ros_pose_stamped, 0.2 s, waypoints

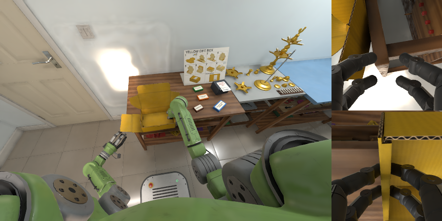R 530 -123 830, 34 1 -94, -4 100 0, 3, tips 18 -11 145, 18 8 146, -18 8 146, -18 -11 146. L 458 255 761, 79 -59 -12, 0 21 -98, 29, tips 19 24 145, 18 -21 145, -18 -21 145, -18 22 145. Base. Head -8 55. Camera 104 -9 1522, 57 -8 -82, -14 -99 0
right_pose: {position: {x: 0.5303, y: -0.1228, z: 0.8305}, orientation: {x: -0.020, y: 0.985, z: 0.004, w: 0.174}}
right_gripper: {position: 0.0031}
right_thumb: {thumb_x: 0.0180, thumb_y: -0.0106, thumb_z: 0.1454}
right_index: {index_x: 0.0184, index_y: 0.0085, index_z: 0.1457}
right_middle: {middle_x: -0.0184, middle_y: 0.0076, middle_z: 0.1456}
right_ring: {ring_x: -0.0184, ring_y: -0.0114, ring_z: 0.1462}
left_pose: {position: {x: 0.4578, y: 0.2546, z: 0.7607}, orientation: {x: -0.279, y: 0.696, z: -0.565, w: 0.344}}
left_gripper: {position: 0.0293}
left_thumb: {thumb_x: 0.0188, thumb_y: 0.0241, thumb_z: 0.1453}
left_index: {index_x: 0.0184, index_y: -0.0213, index_z: 0.1450}
left_middle: {middle_x: -0.0184, middle_y: -0.0214, middle_z: 0.1447}
left_ring: {ring_x: -0.0184, ring_y: 0.0217, ring_z: 0.1448}
base: {forward: 0.0000, left: 0.0000, turn_left: 0.000}
head: {pan: -0.141, tilt: 0.959}

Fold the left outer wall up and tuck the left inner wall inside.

right_pose: {position: {x: 0.5301, y: -0.1228, z: 0.8305}, orientation: {x: -0.021, y: 0.985, z: 0.004, w: 0.173}}
right_gripper: {position: 0.0000}
right_thumb: {thumb_x: 0.0180, thumb_y: 0.0089, thumb_z: 0.1351}
right_index: {index_x: 0.0184, index_y: -0.0220, index_z: 0.1271}
right_middle: {middle_x: -0.0184, middle_y: -0.0265, middle_z: 0.1230}
right_ring: {ring_x: -0.0184, ring_y: 0.0192, ring_z: 0.1289}
left_pose: {position: {x: 0.4701, y: 0.2428, z: 0.7780}, orientation: {x: -0.267, y: 0.719, z: -0.536, w: 0.352}}
left_gripper: {position: 0.0361}
left_thumb: {thumb_x: 0.0188, thumb_y: 0.0281, thumb_z: 0.1463}
left_index: {index_x: 0.0184, index_y: -0.0283, index_z: 0.1470}
left_middle: {middle_x: -0.0184, middle_y: -0.0284, middle_z: 0.1467}
left_ring: {ring_x: -0.0184, ring_y: 0.0277, ring_z: 0.1468}
